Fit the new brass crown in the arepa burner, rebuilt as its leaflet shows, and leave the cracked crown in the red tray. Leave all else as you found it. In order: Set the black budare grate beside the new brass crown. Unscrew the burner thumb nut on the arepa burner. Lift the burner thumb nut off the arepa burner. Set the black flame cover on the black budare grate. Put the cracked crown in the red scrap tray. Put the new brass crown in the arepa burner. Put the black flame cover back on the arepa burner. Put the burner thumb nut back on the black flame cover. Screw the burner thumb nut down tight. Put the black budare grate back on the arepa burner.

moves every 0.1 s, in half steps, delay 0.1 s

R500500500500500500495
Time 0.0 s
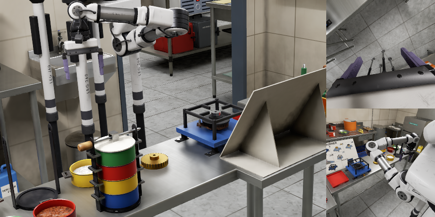C519 R423630719503599488405500470110e508590747

R513500499
R529500496497498499485
R554500493495496498500
R575500490492494497473
R594500485489492496500
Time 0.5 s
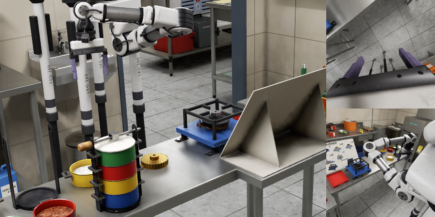C519 R429630718504599486405500469100e512591750

R607500484489490494485
R611498484489490494500
R613498483489490494488e565496589
R613500483489492494500e558494592
R616500484489492494488
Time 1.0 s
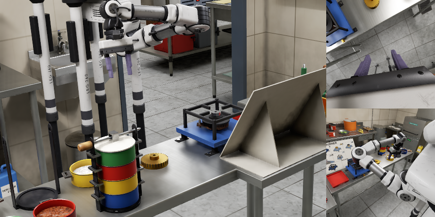C519 R459630713510597476408500460059e529593768

R614500485489490494500
R613500483489490494488
R613498483488490492500
R613498483488490492500
R616498484488490492500
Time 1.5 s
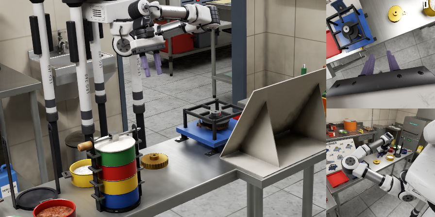C519 R488630709517593468412500453035e540597788

R616500484489492494500e521530559
R614504485489492494500e518532553
R613510483488490492500e514528549
R605520484490490492500e512526545
R595534487490492492500e510536535
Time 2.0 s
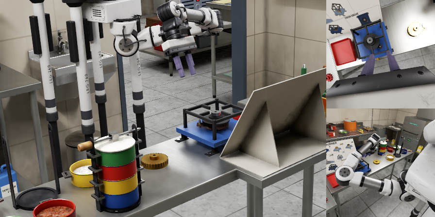C519 R517631705525588460416500446035e545604803

R575546490490492493500
R554558493491492495500
R530554497493494494500
R513542499496496495500
R504524498
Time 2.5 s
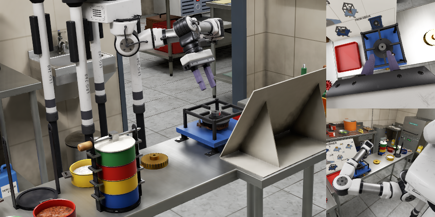C519 R532643703532584456419500441035e547613811

R502512499
hold
hold
hold
R497516497
R494534496
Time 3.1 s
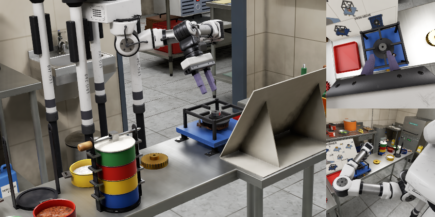C519 R532645703532584456419500441035e547614811

R493550494
R495554494
R496550495
R497540497
R499528498
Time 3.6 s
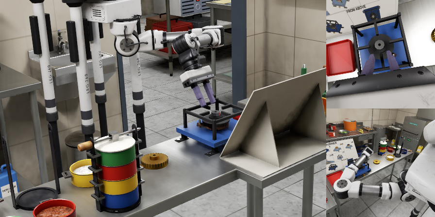C519 R531658701532584456419500441035e548620810

R500522500
R501512502
hold
R500500500
R500500500499500498465
hold
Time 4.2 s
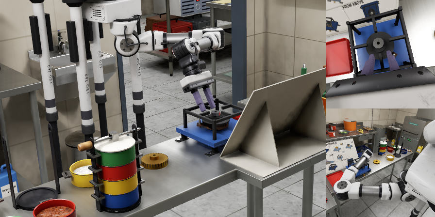C519 R531661701532584456419500441035e548622810

R500500500500500500500
hold
hold
hold
hold
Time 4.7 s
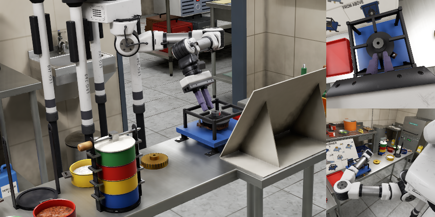C519 R531661701533584456419500441009e548622810

hold
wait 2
R500482500
R500464500
R499442498
R496426495497500497500
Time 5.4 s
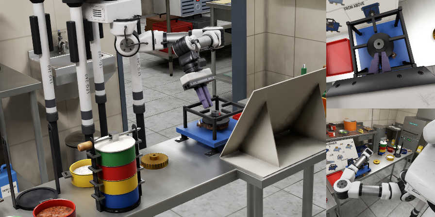C519 R531658701532584457419500441008e548621810

R487424482
R480432465
R465448443
R455460426
R446476412
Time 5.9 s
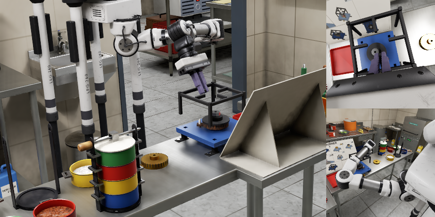C519 R525643693532584457420500441008e546612801

R444486407
R442492403495500498500
R442494403
R442496403
R442500403
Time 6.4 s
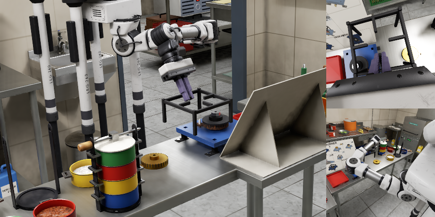C519 R511641669532584456420500440008e537607775

R443508405
R445516411
R452526421
R460534433497500497500
R469546446
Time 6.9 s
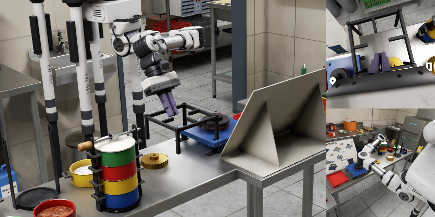C519 R497646646532584456420500440008e522608753

R475554456
R485562472497500497500
R492562484
R497552495
R499534498
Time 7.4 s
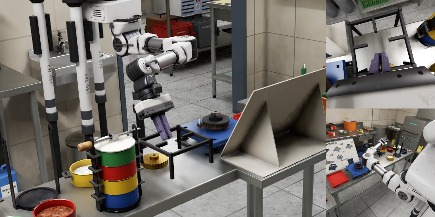C519 R492662637533583455420500440008e515615745

R500516500
hold
hold
hold
R499494503497500497500
hold
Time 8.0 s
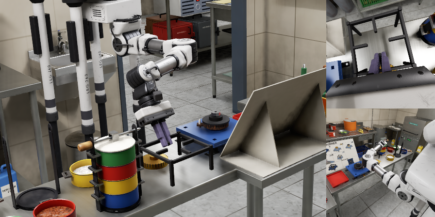C519 R492666637533583455420500441008e514618745

hold
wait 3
R500492500
hold
hold
hold
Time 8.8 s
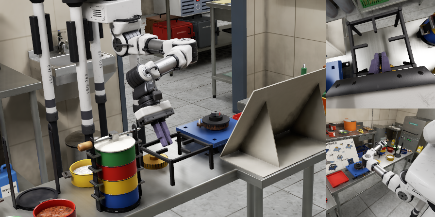C519 R492665637534583455420500441008e515618745

R499506503497502499500
R499518503
R501522502498500501500
R501514502
R501504502
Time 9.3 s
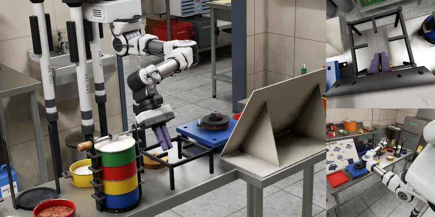C519 R492669637532583455419499441008e515620745

hold
hold
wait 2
R500498500500500500524
hold
hold
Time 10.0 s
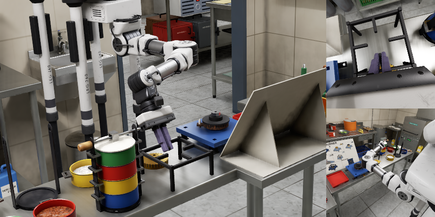C519 R493670637532584455419500441008e515620745

hold
R500500500
hold
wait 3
R500502500
R500504500
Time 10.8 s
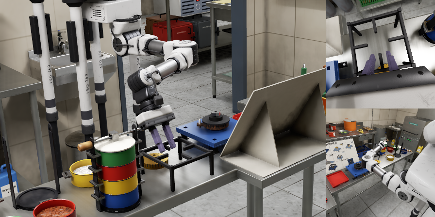C519 R492670637532583455419499441032e515620745

hold
hold
hold
R500482500
R500466500500502500500
R498458501500508500500
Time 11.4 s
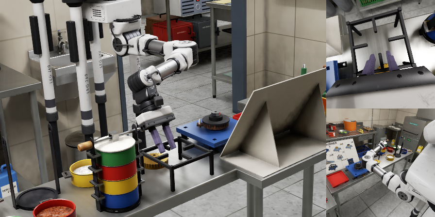C519 R492669637532583455419500441032e515620745

R499464503503516503500
R500464504506524504500
R504464509506532504503
R508464516506536504500
R515468524509538505500
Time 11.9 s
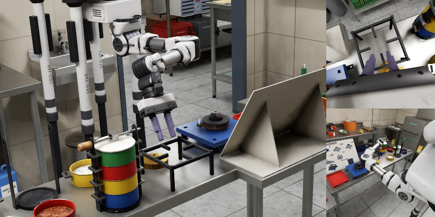C519 R492659638523585453411500455032e518616748

R520474528511538504500
R521480532510538502500
R522486534510538502500
R525488535510538502503
R526492537512538501500
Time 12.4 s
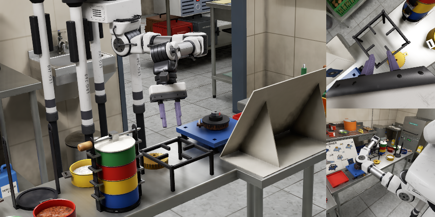C519 R497653646506589456401500487035e526614756

R527496538511538499500
R527498538511538499500
R527500538510538498500
R528500538510538498500
R527502538510538498503
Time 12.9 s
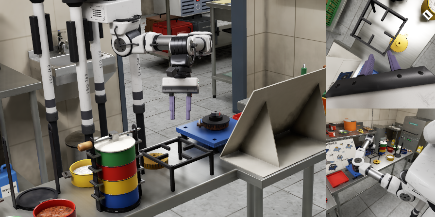C519 R504652655492593464402500521038e531615763

R528500538510538498500
R528500538509538496500
R529500539508538494500
R529502539508538494500
R529500539508538494500
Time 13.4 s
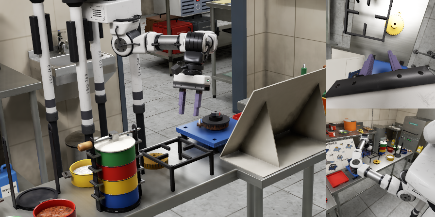C519 R511652665486596476415500552041e534616767

R531500539508536494500
R531500539507536492500
R531502539507538492500
R531502539507538490500
R533502538507538490500e508502516
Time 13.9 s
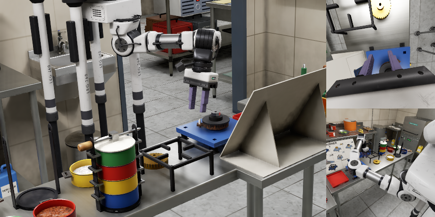C519 R519652675485598488437500577041e536615771

R530500537505538491500
R532500536505538491500
R533500538505538491500
R533502538504538489500
R532500536502536490500
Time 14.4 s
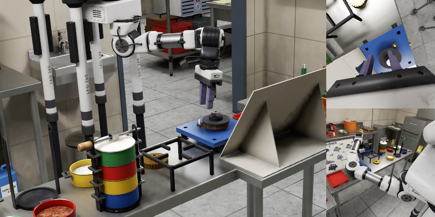C519 R527652685491599496466500594041e539614776

R531500534502536490500e511478528
R528502531502532490500e510472531
R523506527500528491500e509478529
R515510517500520496500
R509510509501514497500
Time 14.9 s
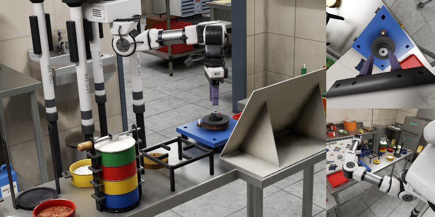C519 R535653693499600499496501600041e541610783

R503506503
hold
R500500500
hold
hold
R500518500501500497500
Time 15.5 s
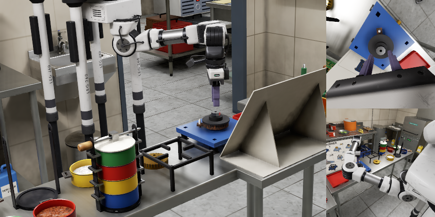C519 R536654694500600500502500600041e542610784

R499534503
R501540502501502497500
R502534499
R500530500
R498526501
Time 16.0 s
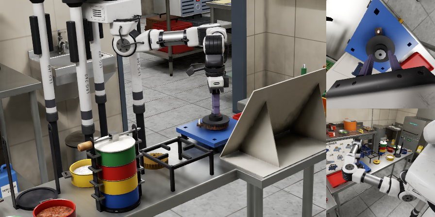C519 R536661694501600500503500600041e542613785

R500514500
hold
hold
R500500500500500500460
hold
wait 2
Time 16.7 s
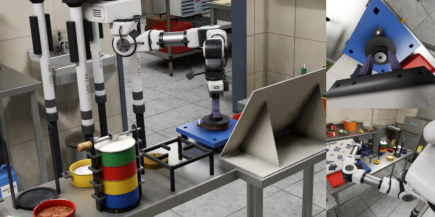C519 R536664694501600500503500600041e542615785

hold
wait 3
R500500500500456500500
R501500502500410500500
R500500500500386500500
R500500500499384498500
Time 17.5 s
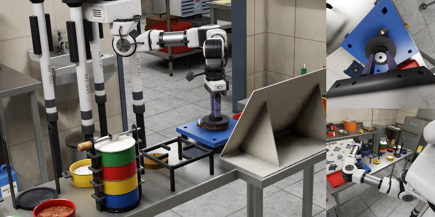C519 R536665694501600500473500596031e542614785

R500500500499382498500e500502500
R500500500497382499500
R500500500497382499500
R502500499497382499500
R502500499497382499500
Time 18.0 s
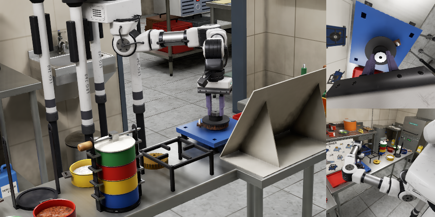C519 R536664695501600501404501526031e542614785

R502500499499382498500
R502500499499382498500
R502500499499382498500
R502500499499382498500e500500500
R503500501499382498500
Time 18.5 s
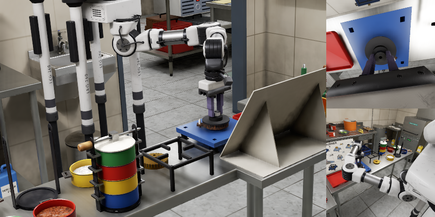C519 R536664695501600501428501430031e542612785

R503500501499382498500
R503500501499382498500
R503500501499382498500
R503500501499382498500
R503500501499382498500
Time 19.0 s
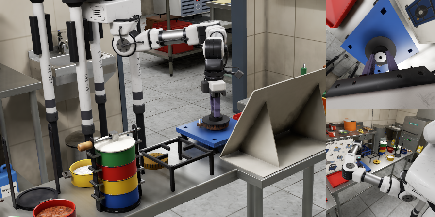C519 R536664694501600501524500403031e542610785

R503500501499392498510e500498500
R503500501499430498500
hold
hold
hold
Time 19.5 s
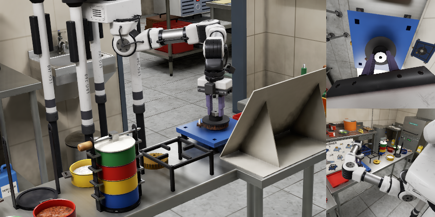C519 R536664694501600501583499444039e542609785

hold
R500500500500504500500
R500500500500526500500
R500500500500556500500
R500500500500586500500
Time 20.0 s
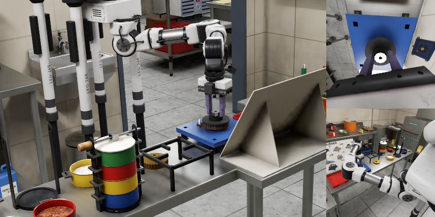C519 R536664694502600501575499434041e542609785

R500500500500606500500
R500500500502616499500
R500500500502618499500
R500500500503618501500
R500500500501618502500
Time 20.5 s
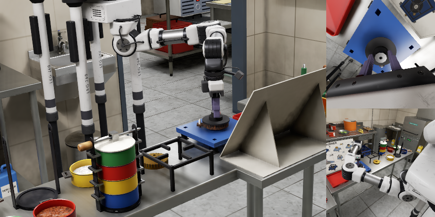C519 R536664694502600500489501401041e542611785

R500500500500618500500
R500500500500618500500
R500500500502618499500
R500500500502618499500
R500500500502618499500
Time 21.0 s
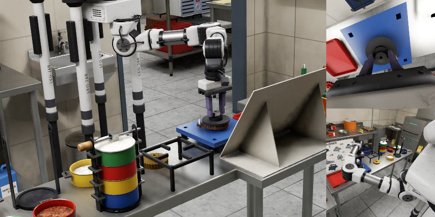C519 R536664694502600501409502459041e542612785

R500500500501618502500
R500500500501618502500
R500500500502618499500
R500500500502618499500
R498500501503618501500
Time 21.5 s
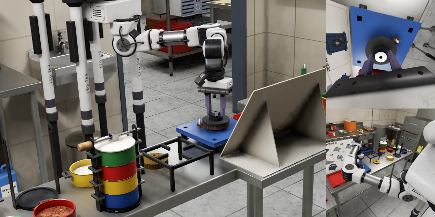C519 R536664694502600500419502558041e542613785

R500500500501616502500
R500500500500618500500
R500500500502618499500
R500500500502618499500
R500500500502618499500e500510496
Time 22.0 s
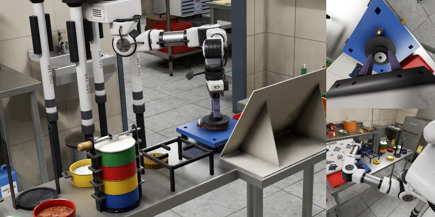C519 R536664695502600501509499600041e542614785

R500500500501618502500
R500500500503618501500
R500500500502614499500
R500500500500598500500
R500500500500576500500
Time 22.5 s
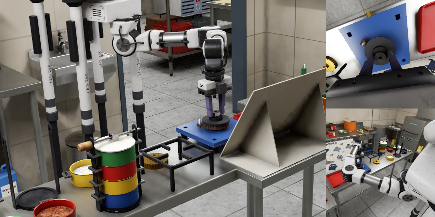C519 R536664694502600501585498552041e542615784

R500500500500544500500
R500500500500518500500
hold
R500500500500500500460
hold
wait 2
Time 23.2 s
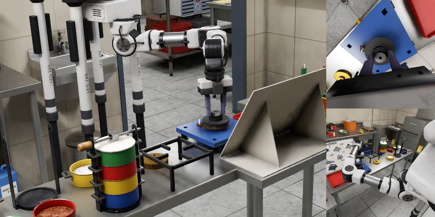C519 R536664695502600500598498518041e543615785

hold
hold
hold
hold
R502500499500472500500
R502500499500442500500
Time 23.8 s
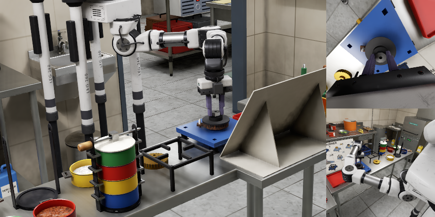C519 R536664694502600500598498518031e542615785

R502500499500412500500
R502500499500392500500
R502500499499382498500e499500498
R502500499497382499500
R503500501497382499500
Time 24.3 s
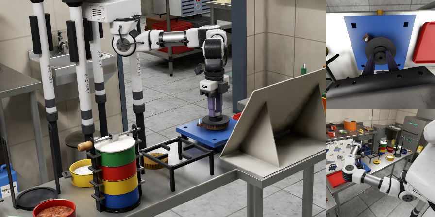C519 R536664694502600501559498581031e542615784

R503500501497380499500
R503500501497380499500
R503500501497380499500
R503500501498380501500e501500502
R503500501498380501500
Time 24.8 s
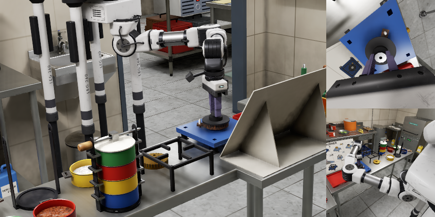C519 R536664694502600501460500592031e542613785

R503500501499380498500
R503500501499380498500
R501500502499380498500e501502502
R501500502499380498500
R501500502499382498500
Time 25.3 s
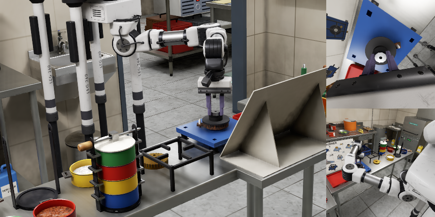C519 R536664694501600501401501512031e542613784

R501500502499382498500
R501500502499382498500
R501500502499380498500
R501500502499380498500
R501500502499382498500
